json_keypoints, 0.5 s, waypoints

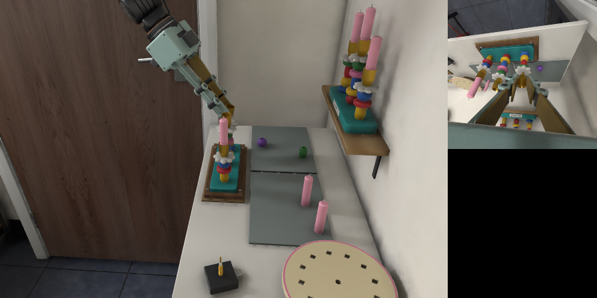R 632 630 169, 62 -17 -76, 26 96 0, 26. Base. Camera 711 -254 599, -7 84 -54, 100 8 -1
{"arm": {"points": [556.6, 650.7, 260.7, 625.5, 608.2, 169.2, 637.5, 652.2, 169.2]}, "base": [0.0, 0.0, 0.000]}

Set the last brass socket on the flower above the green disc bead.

{"arm": {"points": [566.7, 647.7, 262.1, 628.2, 610.3, 164.0, 638.6, 648.9, 164.0]}}
